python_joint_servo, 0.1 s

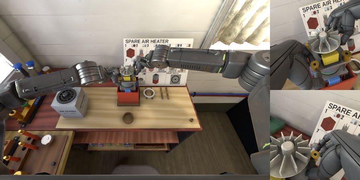R joints 89 32 -101 96 60 -39 82, 579 7 1005, -7 47 -88, 99 14 -1, 12, tips 14 22 91, 15 56 91, 5 37 62, -8 34 56, -18 32 50. L joints 69 48 -80 121 41 -61 94, 511 70 1004, 4 -46 -89, -100 -9 0, 12, tips 14 -22 90, 14 -57 92, 5 -36 63, -8 -34 55, -18 -33 50. Torso joints 769. Base. Head 0 53. Camera 129 0 1431, 60 0 -80, 0 -100 0
right.servo_j([1.547, 0.551, -1.766, 1.676, 1.048, -0.681, 1.426])
right.gripper.move(0.012)
right.move_thumb(0.014, 0.022, 0.091)
right.move_index(0.015, 0.056, 0.091)
right.move_middle(0.005, 0.037, 0.062)
right.move_ring(-0.008, 0.034, 0.056)
right.move_little(-0.018, 0.032, 0.050)
left.servo_j([1.202, 0.842, -1.393, 2.109, 0.709, -1.073, 1.641])
left.gripper.move(0.012)
left.move_thumb(0.014, -0.022, 0.090)
left.move_index(0.014, -0.057, 0.092)
left.move_middle(0.005, -0.036, 0.063)
left.move_ring(-0.008, -0.034, 0.055)
left.move_little(-0.018, -0.033, 0.050)
torso.move(0.769)
base.move(0.000, 0.000, 0.000)
head.move(-0.001, 0.919)

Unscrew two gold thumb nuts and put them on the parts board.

right.servo_j([1.547, 0.550, -1.767, 1.674, 1.049, -0.681, 1.425])
right.gripper.move(0.005)
right.move_thumb(0.014, 0.027, 0.091)
right.move_index(0.015, 0.051, 0.091)
right.move_little(-0.018, 0.033, 0.050)
left.servo_j([1.202, 0.841, -1.393, 2.109, 0.710, -1.073, 1.641])
left.gripper.move(0.004)
left.move_thumb(0.014, -0.027, 0.090)
left.move_index(0.014, -0.052, 0.092)
left.move_ring(-0.009, -0.034, 0.056)
left.move_little(-0.017, -0.033, 0.050)
